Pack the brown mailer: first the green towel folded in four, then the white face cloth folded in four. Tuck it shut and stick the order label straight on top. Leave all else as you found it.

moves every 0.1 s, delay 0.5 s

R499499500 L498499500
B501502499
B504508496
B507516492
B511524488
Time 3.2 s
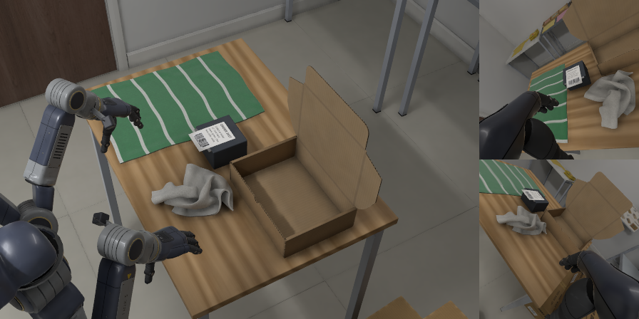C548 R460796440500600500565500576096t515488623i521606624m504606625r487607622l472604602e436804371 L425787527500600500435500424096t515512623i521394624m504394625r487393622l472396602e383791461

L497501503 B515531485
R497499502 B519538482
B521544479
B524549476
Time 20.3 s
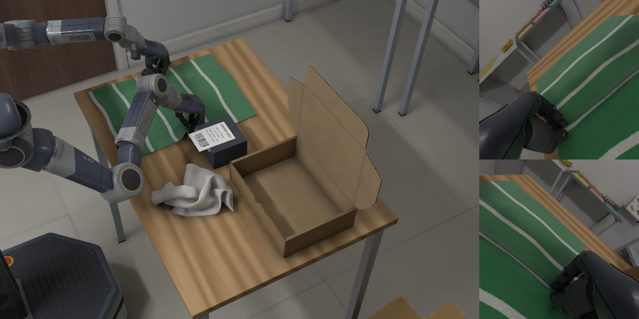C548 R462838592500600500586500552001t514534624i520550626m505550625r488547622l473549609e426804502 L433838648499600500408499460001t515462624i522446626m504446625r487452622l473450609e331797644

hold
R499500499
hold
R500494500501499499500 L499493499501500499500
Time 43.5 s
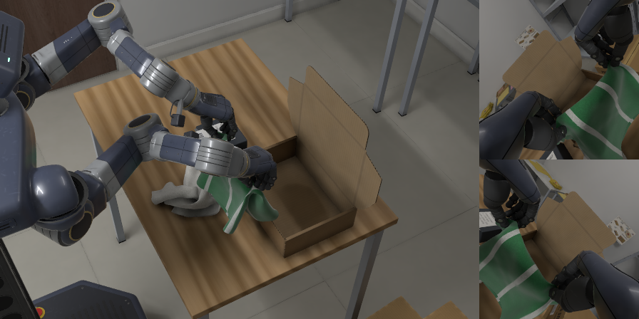C548 R508778481508600504566492574000t518539624i521554627m504549625r488547622l472549609e444763506 L489779517508600505401508486001t517455622i521434624m503445628r487445622l473443609e418740578

R529518516502500496500e505514495 L529518517502500496500m502514493
R529518516502500496500e507516493 L529518516501500496500
R528519515502500496500e507513493 L529519516502500496500m501514493
R528521514502500496500e507512493 L528520516502500496500
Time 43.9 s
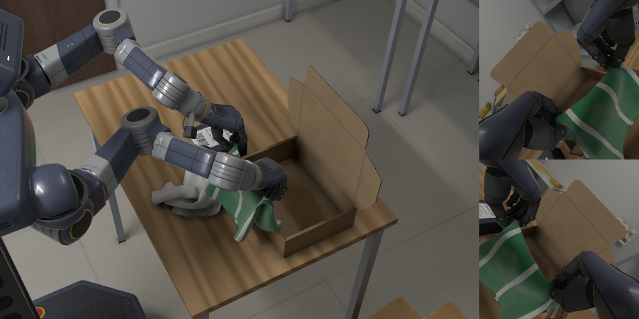C548 R517789483509599505565490575000t518539624i521554627m504549625r488547622l472549609e444763506 L497789520509599505402510485001t517455622i521434624m503445628r487445622l473443609e420746577

R527521514502501495500e507510493 L527521515502500495500
R526522514503501495500e506511493 L526522515502500495500t501481491
R525522513503500494500e507511492 L525522515503499495500
R524523513502500494500e509510491 L524522514503499494500
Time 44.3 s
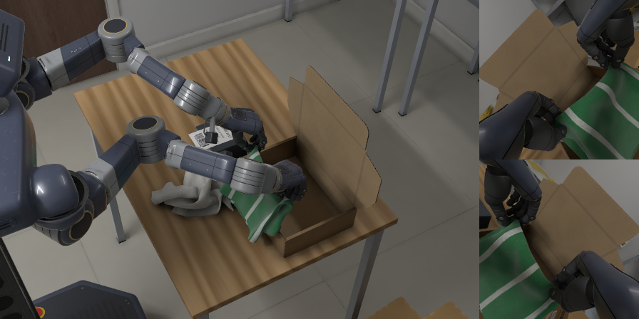C548 R530798490514599508565485575000t518539624i521554627m504549625r488547622l472549609e447768503 L510798527514599507402515486001t518455622i521434624m505444628r487445622l473443609e421751575

R522523512502500495500 L523523512502500494500
R520522511502500495500 L521523512502500495500
R518522510502500496500 L519522511502500496500
R516522508502501496500 L516521509502500496500
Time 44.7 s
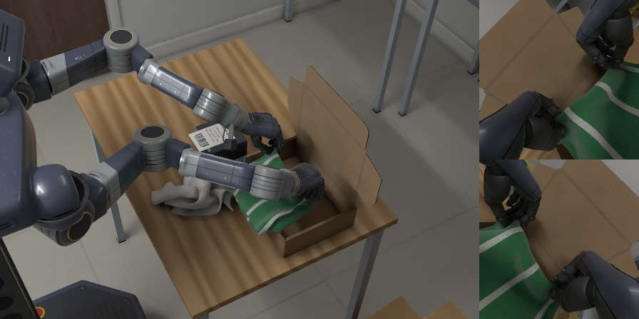C548 R543808497520597511564479574000t518539624i521554627m504549625r488547622l472549609e450772500 L523808534519598511403521487000t517455622i521434624m503445628r487445622l473443609e424757572

R513521506 L512521508
R509520505501500497500 L508520506501500497500
R504519502e504507493 L504519503
R499518500e502506495 L500518501
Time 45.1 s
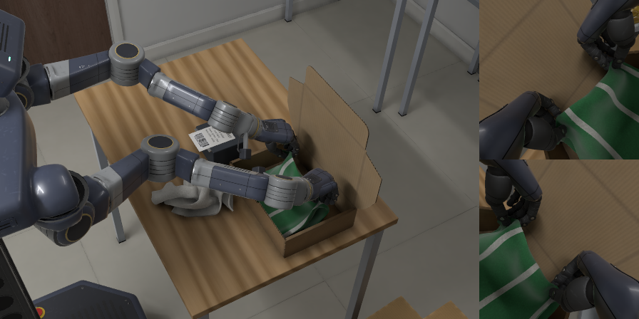C548 R553818503526596514562472573000t518539624i521554627m504549625r488547622l472549609e453777496 L533818539526596514405528487000t517454622i521434624m503445628r487445622l473443609e426764566

R497514499e501506496 L497514500
R497510499e501505497 L497509499
R498504499 L498504500
hold
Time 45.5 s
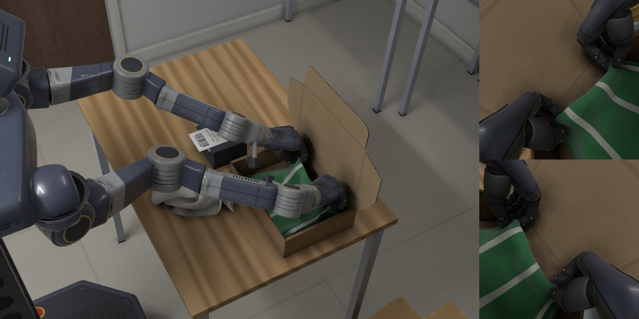C548 R559828506529594516561469573000t518539624i521554627m504549625r488547622l472549609e455781493 L539828542529594516406531488000t517454622i521434624m503445628r487445622l473443609e427770561

hold
L498499500
hold
R499501499e500506496
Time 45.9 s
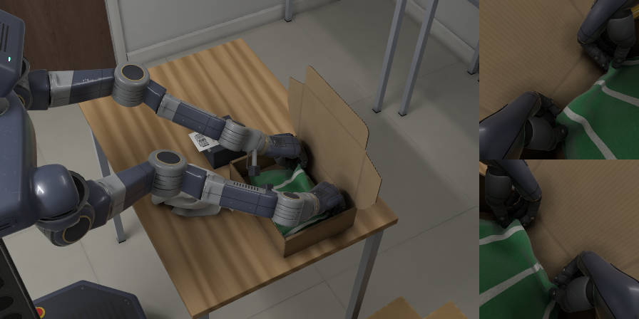C548 R558833506530594516561468572000t518539624i521554627m504549625r488547622l472549609e455783492 L539834542530594516406532488000t517454622i521434624m503445628r487445622l473443609e427773559

Re498516491
R499501499500500500500e497522488
Re497523486
Re498523484
Re499521482
Re499519482
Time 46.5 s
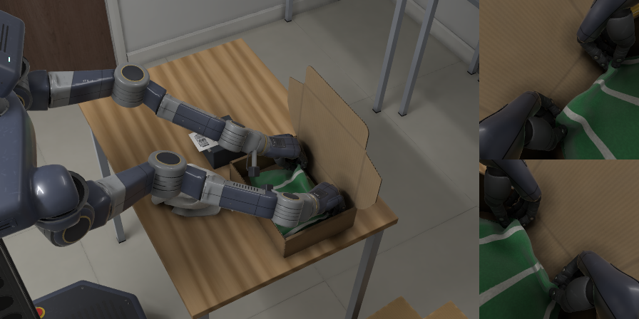C548 R558833506530594516561468572000t518539624i521554627m504549625r488547622l472549609e454786491 L538834542530594516406532488000t517454622i521434624m503445628r487445622l473443609e427773559

Re500518481
Re501517480
Re502515479
Re502513479
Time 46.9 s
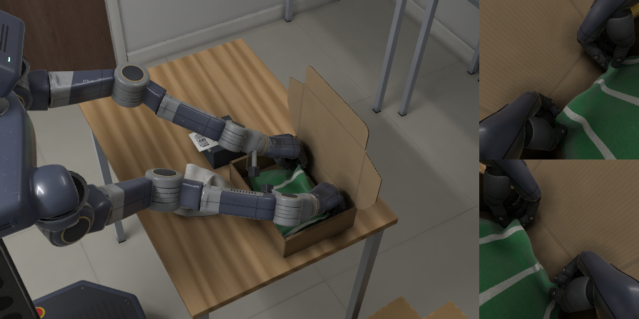C548 R559833506530594516561468572000t518539624i521554627m504549625r488547622l472549609e453795484 L538834542530594516406532488000t517454622i521434624m503445628r487445622l473443609e427773559

Re503511479
Re503510479
Re504508479
Re504507479
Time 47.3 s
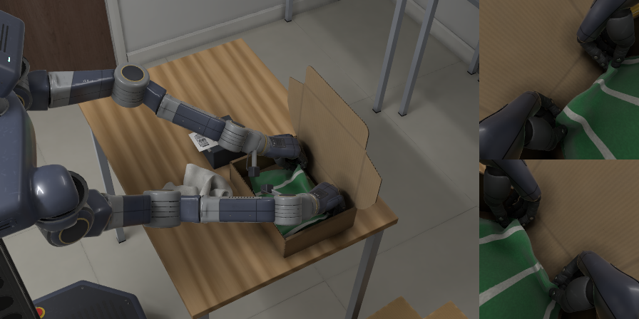C548 R559833506530594516561468572000t518539624i521554627m504549625r488547622l472549609e453803476 L538834542530594516406532488000t517454622i521434624m503445628r487445622l473443609e427773559

Re505505479
Re504503483
hold
hold
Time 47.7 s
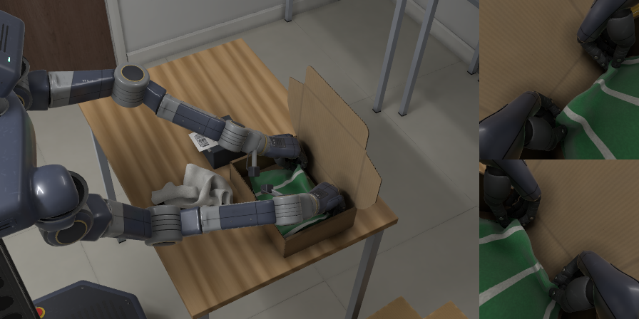C548 R558833506530594516561468572000t518539624i521554627m504549625r488547622l472549609e454807467 L538834542530594516406532488000t517454622i521434624m503445628r487445622l473443609e427773559

hold
R498500499t499521491i499484494m500496497r500502500l500502500 L499498500t501486493i500507498m501511494r500498500l500498500
R498499499t498506497i500497498m500506499r500507500l499509501 L499497500t499501499i500503500m501500497r500492500l499493500
R499498499500500500500t497490500i500511500m500513500r499518500l500519501 L498496500t498517502i500499501m501491498r500492499l500487500
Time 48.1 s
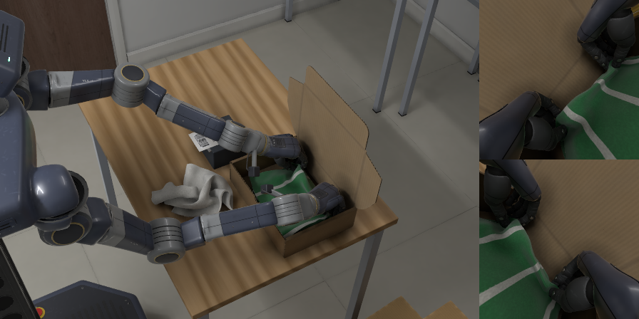C548 R559833506530594516561468572000t518539624i521554627m504549625r488547622l472549609e455809461 L538834542530594516406532488000t517454622i521434624m503445628r487445622l473443609e427773559

R499498500t496485500i499515499m500518501r500522502 Lt498521502i500497501m501489499r500489500l501490500
R498497500t496483501i499516499m500517500r500515500l501509499 L498497500t497522502i500497501m501486498r500491500l501491500
R498497501t498486500i500509498m500509500l501506499 L498497500t499510501m500492499l500496500
R498496501t499491500i500502499 L498496500m500497499
R498494500500500501500 L498495500t500499500
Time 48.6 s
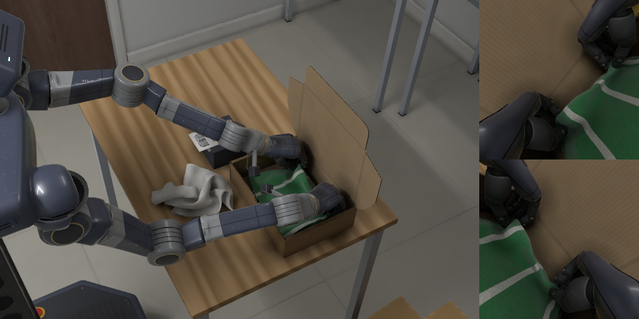C548 R558833505530594516561468572000t518539624i522555627m504552625r488551622l471555610e455809461 L539833542530594516406532488002t517455622i521433624m503443627r487441622l472439609e427772560

R498488500499500502500l500502500 L497488501499500502500i500501500e502491502
R496481500498500504500t501506500m500499500r500497500l500497500 L495480501497500504500
R492472498497501506500t502516498i500497499m500497499 L490471500496499506500
R487466494497502507500t502523495i500493498m500495498r500497500 L484465499496498507500
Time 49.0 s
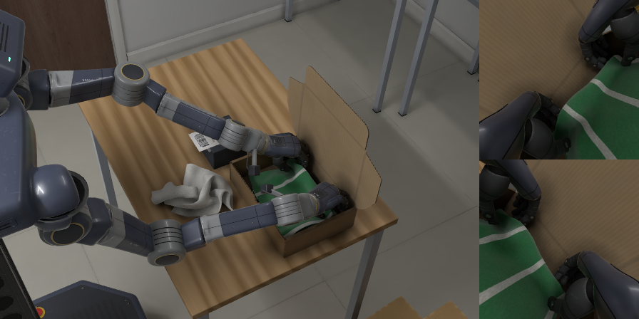C548 R558832505530594516561468572033t514522624i521571625m504570625r487569622l472569610e455809461 L538832542530594516406532488032t515477624i521430626m504430625r487431622l473429609e427772560

R482462490497502506500t500501500i500500501m500499500r501500500l500500499 L477462498496496506500
R479462486497503506500t499491502i500504501m500503501r500504500l500505500 L470463497496495505500t500501500i500499500m500499500r500499500l500499500e491478521
R478466485498502506500r500505500l500505500 L463470495497492504500e489479521
R477472485498499505500t500492501i500504500m500505500r500505500l500505500 L458479494497489504500t500502500i500497500m500498500r500497500l500497500e489486518
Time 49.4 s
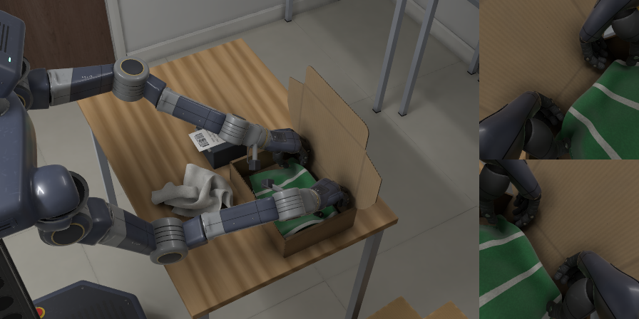C548 R557826505526596514563472573033t515521624i521570625m504569625r487568622l472570609e458807462 L537826542526596514405528487030t515476624i521431626m504430625r487430622l472428609e427767564

R477480486497496505500m500503500r500503500 L454490493497487503500m500498500e491491515
R477485486497495505500t500496500i500503500m500504500r500503500l500503500 L451497492497485503500t500503500i500497500m500497500r500497500l500496500
R478487487498494504500m500502500 L449500492497484503500i500498500l500498500
R478486487498493504500t500497500i500503500m500503500r500503500l500503500 L450498492497484502500t501503500i500497500m500497500r500497500l500497500
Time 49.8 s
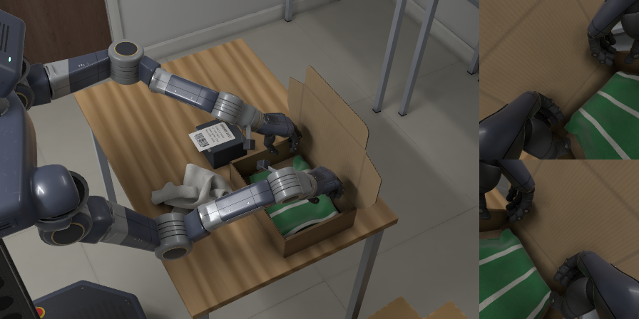C548 R549810500517598509568481571027t515527624i521569625m504569625r488569622l472571609e460804463 L526810541518598509404519479031t515476624i521431626m504430625r487430622l472428609e423757573

R475487486498493505500 L451502492498484502500e496500505
R474487486497494504500t500497500i500502500m500502500r500502500l500503500 L454505493498484502500t500503500i500498500m500498500r500498500l500498500e499501501
R471489486497494504500t500498500 L459510496497484503500t500502500e501506498
R468490485497495504500m500501500r500501500 L466515498497484503500i500499500m500499500r500499500l500499500
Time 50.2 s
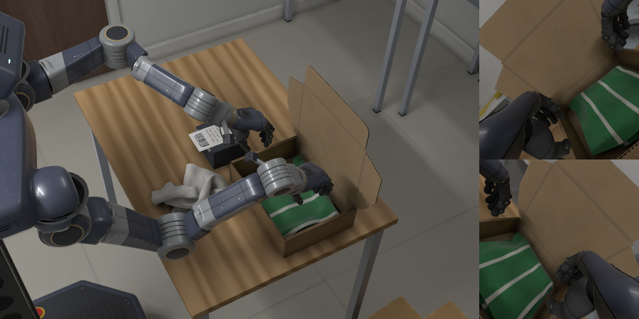C548 R539802493510599506565488575037t515521624i521573625m504573625r488573622l472575609e462804462 L506807537512599508410514459036t514479624i521427626m504427625r487427622l472424609e419755579

R472490487497496503500 L476515500498487502500
R476492490497497502500e502501481 L485514501498490502500
R478493491497498502500e506503455 L489515501498491502500
R476494489497498503500e508500443 L489516501499491502500
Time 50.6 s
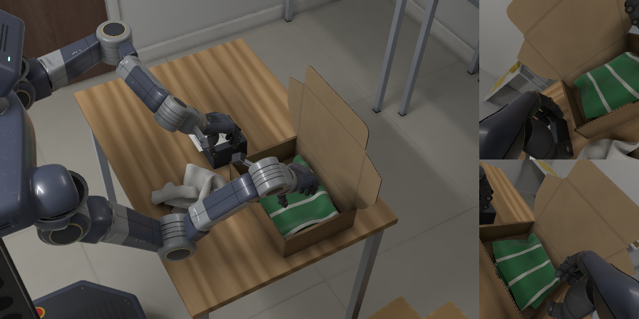C548 R528797487504600503558495581042t515518624i521576625m504576625r488576622l472578609e462803460 L485808534508599506422510439042t515482624i521425626m504425625r487424622l472422609e417756581

R469494487497497503500e507496437 L488521503498490502500
R463492486497497503500e505489436 L488525505498488502500
R465493487497497504500e502487447 L489523505498488502500
R472494490498498503500e501487463 L491517504498491501500
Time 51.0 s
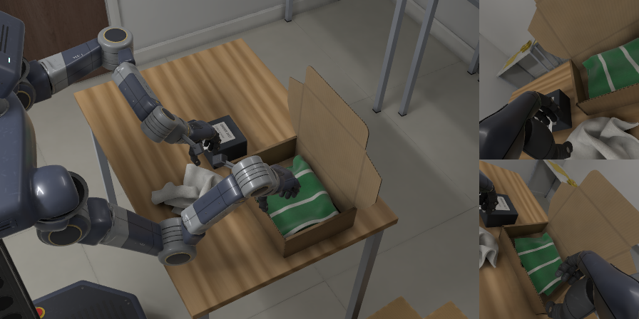C548 R517793482501600499554501584043t515518624i521576625m504576625r488576622l472579609e463805450 L476814534504600504434505425043t515482624i521424626m504424625r487423622l472422609e417761580

R484496495499499502500e501492480 L495510503499495500500
R494498499
R498499501
Lm499498501
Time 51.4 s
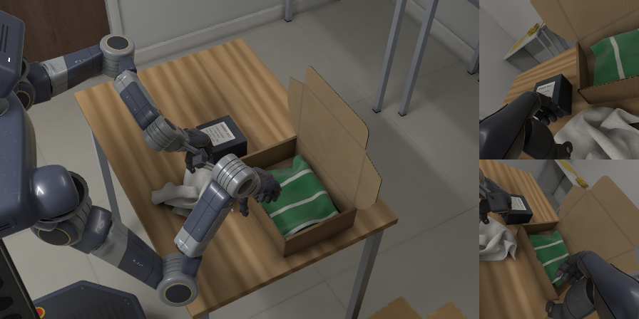C548 R503791475498600493550507586043t515518624i521576625m504576625r488576622l472579609e465801425 L471824536501600501447501415043t515482624i521424626m504424625r487423622l472422609e417767579

Lm499497501
hold
Lm498497500
R498499503 Lm498496500
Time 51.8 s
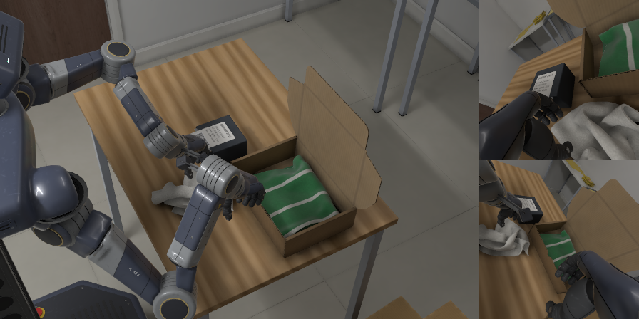C548 R498790473495599491549510587043t515518624i521576625m504576625r488576622l472579609e465799419 L470827536501600500453500412043t515482624i521424626m505425625r487423622l472422609e417769579

hold
R498498502
hold
R498499501 Lm498496501
L497500502
L496500501500496500500
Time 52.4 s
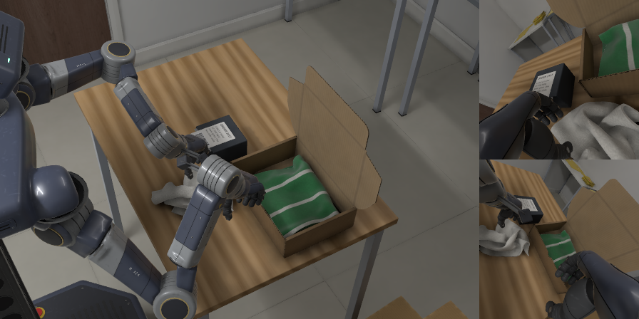C548 R497790473495599491549510587043t515518624i521576625m504576625r488576622l472579609e466799420 L470828536500600500453501412043t515482624i521424626m504425625r487423622l472422609e417769579

L495500500500491500500m498496500
L493500498499486501500e508500489
L493500497499482500500e511492488
L495500498500482500500m501501500e512490486
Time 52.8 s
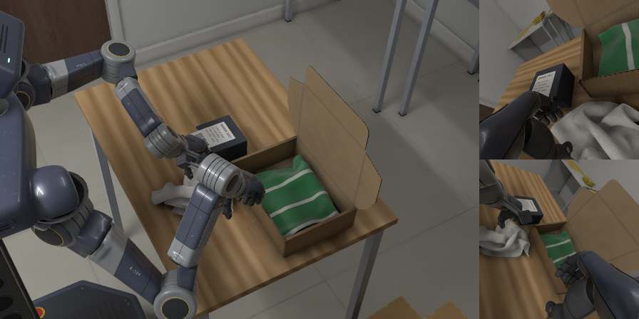C548 R497790474495599491549510587043t515518624i521576625m504576625r488576622l472579609e466799420 L470828536501600500452500412043t515482624i521424626m504424625r487423622l472422609e417769579

L497501499500482500500m502503500e509492489
L498502501500482500500e508492490
L498503503500482500500e507492491
L498504504500482500500e506492492
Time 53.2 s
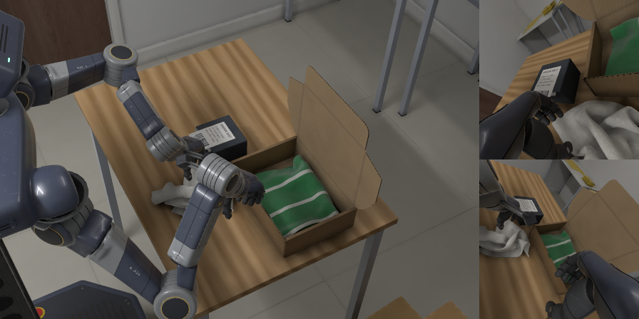C548 R497789474495599491549510587043t515518624i521576625m504576625r488576622l472579609e466799420 L468828535500600500470500405045t515482624i521424626m502420625r487423622l472422609e420768575

L498503504500482500500e506491492
L499505504500483500500e505492493
L500507504500486500500e504497493
L500508505500491500500e502500496
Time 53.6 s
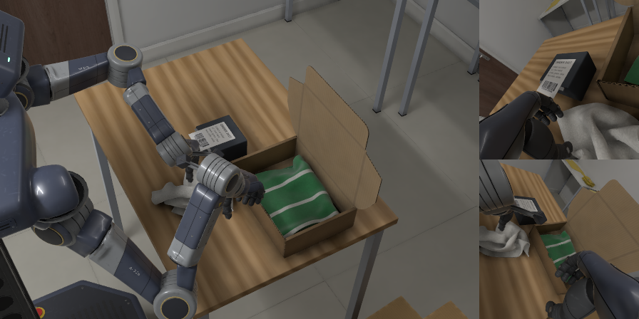C548 R497790474495599491549510587043t515518624i521576625m504576625r488576622l472579609e466799420 L467829535500600500497500400044t515482624i521424626m504423625r487423622l472422609e424765570

L500508505499495500500
hold
L499501501
hold
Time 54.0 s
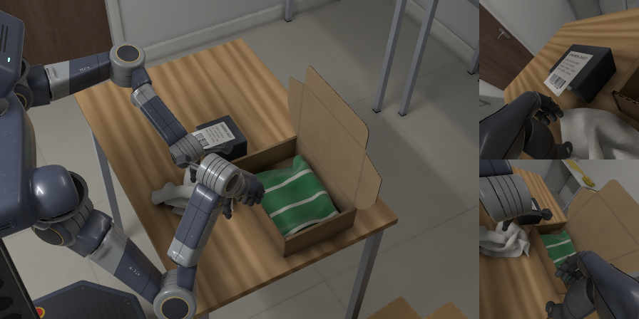C548 R497789474495599491549510587043t515518624i521576625m504576625r488576622l472579609e466799420 L467832537500600500523500403044t515482624i521424626m504423625r487423622l472422609e426762567

hold
hold
hold
hold
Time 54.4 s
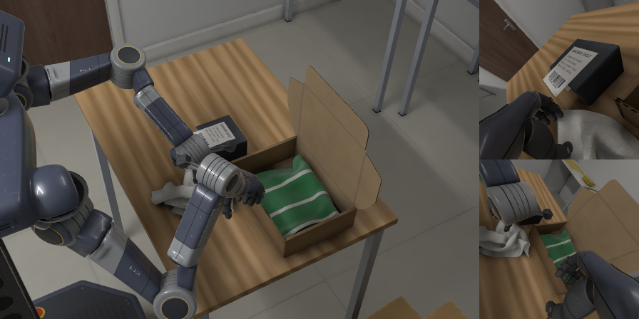C548 R497790474495599491549510587043t515518624i521576625m504576625r488576622l472579609e466799420 L467834538500600500527500404044t515482624i521424626m504423625r487423622l472422609e426763567

L498499502
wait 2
L499500500
hold
L499503500
L500508499501499499500
L501511498
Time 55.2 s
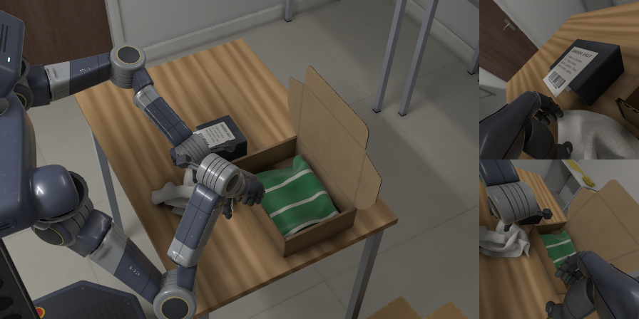C548 R497790474495599491549510587043t515518624i521576625m504576625r488576622l472579609e466799420 L467834538500600500527500404044t515482624i521424626m504423625r487423622l472422609e426763567

L501510498
L500507499
L499506500
L498505500m500501500
hold
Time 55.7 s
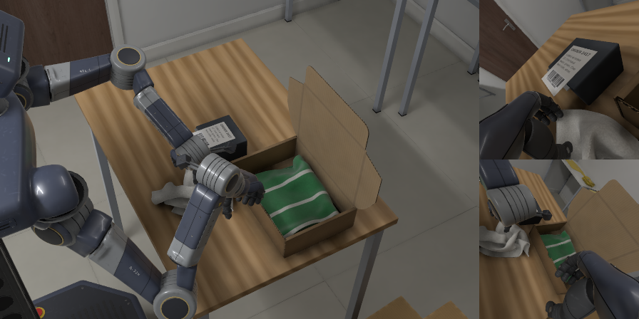C548 R497790474495599491549510587043t515518624i521576625m504576625r488576622l472579609e466799420 L468837538500600500528500404044t515482624i521424626m504423625r487423622l472422609e426765566

L499505500i500499500
hold
hold
L499504500t500495500i500504500m500505500r500505500l500504500
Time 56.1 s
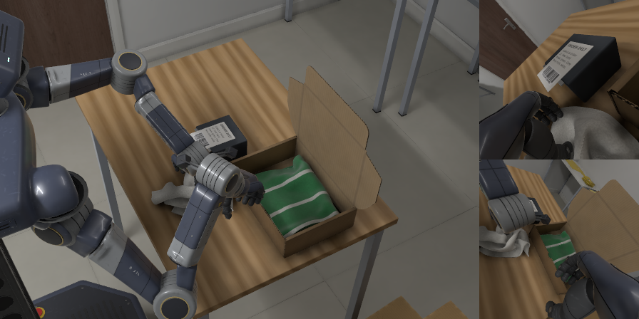C548 R497789474495600491549510587043t515518624i521576625m504576625r488576622l472579609e466799420 L468839537500600501528501404044t515482624i521424625m504423625r487423622l472422609e427766565

L499503500
Li500504500r500505500l500504500
Lt500496500i500505500m500504500r500505500l500504500
Lt500496500m500504500r500505500l500504500
L498503498i500505500r500505500l500505500
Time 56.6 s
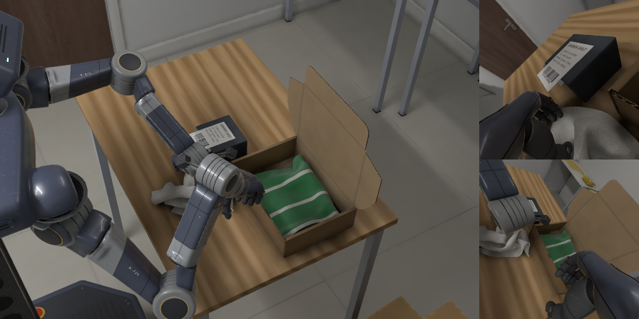C548 R497790474495600491549510587043t515518624i521576625m504576625r488576622l472579609e466799420 L468839538500600502528502404043t515482624i521424625m504424625r487423622l472422609e427766564

Lt500496500i500505500m500504501r500505500l500505500
Lt500496500i500505500m500504501r500505500l500505500
Lt500496500i500505500m500504500r500505500l500506500
Lt500496500i500505500m500505500r500505500l501506500
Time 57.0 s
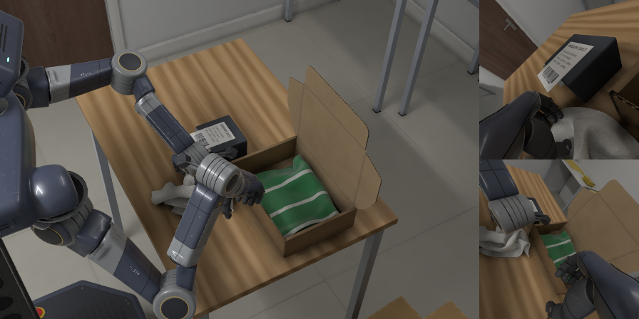C548 R497790474495599491549510587043t515518624i521576625m504576625r488576622l472579609e466799420 L468839538500600502528502404034t515477624i521428625m504428625r487430622l472427609e427766565

Lt500496500i500505500m500505500r500505500l501506500
Lt500496500i500506500r500505500l500506500
Lt500496500i500506500m500504500r500506500l500506500
Lt500495500i500506500m500504500r500506500l500506500
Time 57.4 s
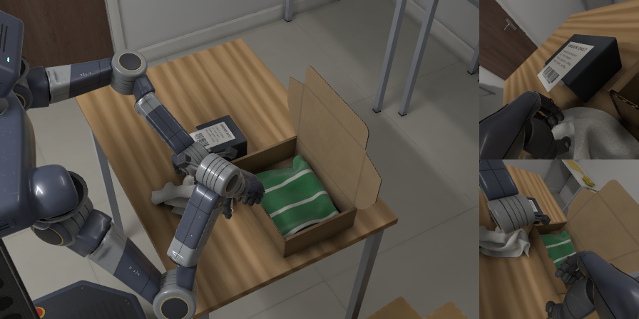C548 R497789474495599491549510587043t515518624i521576625m504576625r488576622l472579609e466799420 L468839538501600502528501404026t515473624i521432625m504432625r487437622l472433610e427766565

Lt500495500i500506500m500504501r500506500l500506500
Lt500495500i500507500m500504501r500506500l500506500
Lt500494500i500502499m500505500r500506500l500506500
Lt500494500m500506500
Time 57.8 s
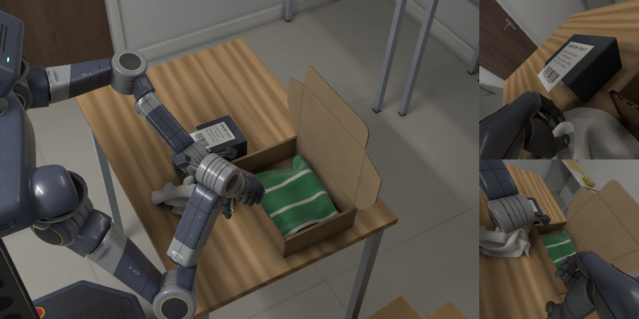C548 R497789474495599491549510587043t515518624i521576625m504576625r488576622l472579609e466799420 L468839538501600502528501404017t515469624i521437626m504437625r487443622l472441610e427766565

L499504499t500493499m500506499
L499503499t500492499m500501500
Lt501487495i500506498m500503498r500496499l500496499
Lt502478491i500511496m500506497
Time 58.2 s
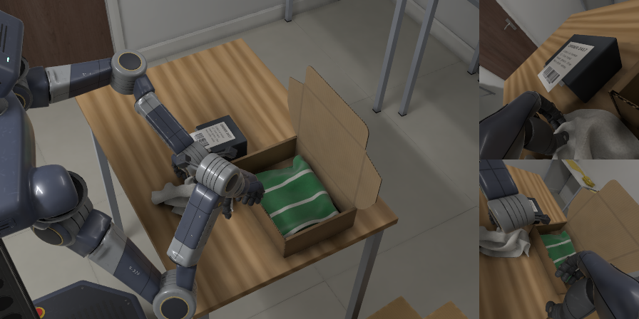C548 R497789474495599491549510587043t515518624i521576625m504576625r488576622l472579609e466799420 L468839538501600502528501404008t515465625i521442627m504442626r487450622l472448610e426766565

Lt503471487i499516495m500508496l500496500
Li499515495
Lt503474488
Lt503474488
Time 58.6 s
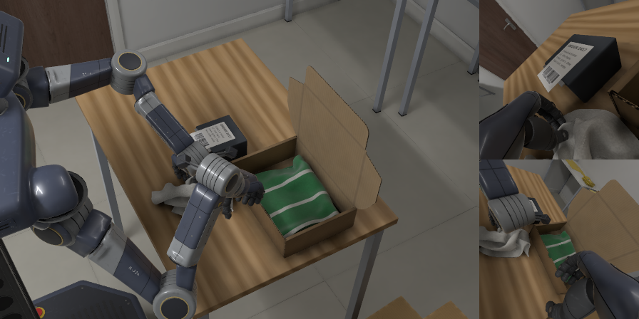C548 R497790474495599491549510587043t515518624i521576625m504576625r488576622l472579609e466799420 L468839537500600501528501404005t515462626i521441625m504443626r487452622l472451609e426766565

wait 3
R498499501 L496499500
R497499503e502496495 L494495501499501500500
R495499505499501500500e502494493 L491489503499502500500
R493499506e502495495 L488483504500503500500e497485511
R489498510499502501500e504493496 L485483508500504500500e496477513
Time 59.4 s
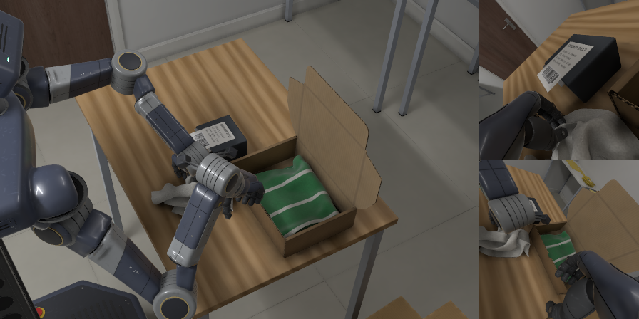C548 R497789474495599491549510587043t515518624i521576625m504576625r488576622l472579609e466799420 L468839538501600501528501404001t515459624i521442625m504444625r487449621l472447609e426766565

R486498514499504501500e506490496 L483487513500506500500e493474517
R482499519498505501500e508486496 L480491520500508500500e488474521
R479499522498506502500e511481497 L478494525499509501500e483480526
R477498524498506502500e514476499 L479496528499510501500e479487528
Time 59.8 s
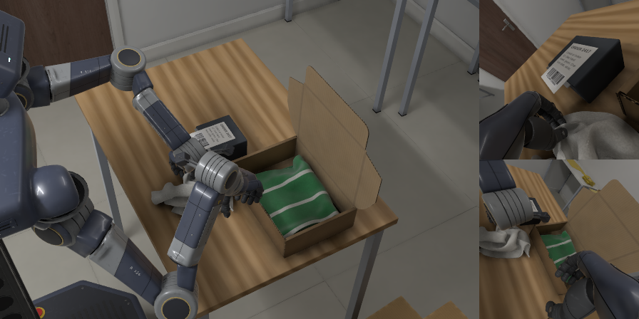C548 R496789475495599490549511586043t515518624i521576625m504576625r488576622l472579609e466797418 L465834538501600501525500403001t515459624i521442625m503444625r487449621l472447609e425763568

R476498525498506502500e516473502 L481498529500511500500e477489527
R476498525498506502500e517469506 L483499529500511500500e476489526
R477498525498506503500e517467509 L484500530500510501500e474489525
R477498524498506503500e516466513 L484500531500510501500e471493526
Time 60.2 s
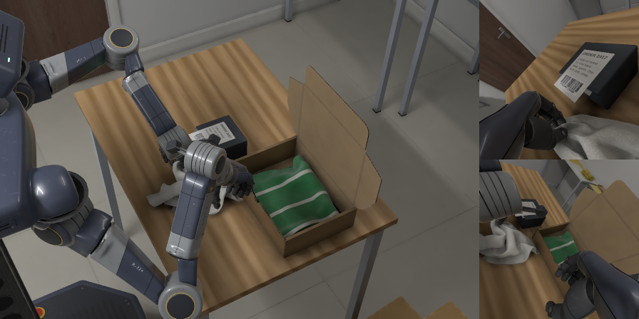C548 R489789483492599488556514582043t515518624i521576625m504576625r488576622l472579609e470791416 L457830546500600500514500401001t516459624i521442626m503444625r487449621l472447609e420752578

R476498524498507502500e515465516 L485500531500511500500e468495525
R476498524497507502500e513463519 L486501531500511500500e465493522
R478498523498506502500e511463521 L488501531500510500500e468490518
R483499518499505502500e507469516 L492501525500508500500e474491513
